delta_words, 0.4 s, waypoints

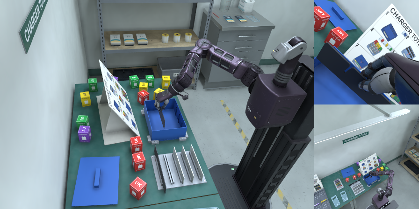R 70 861 975, -9 100 2, -97 -8 -24, 0, tips 14 35 105, 22 45 105, 5 45 105, -9 36 47, -18 35 43. Base. Camera 998, 4 65 76, 100 -6 0

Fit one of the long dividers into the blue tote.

R down 20 tipaway 0 open 1t501530484i495486493m499486492r500500500l500500500 B500500500
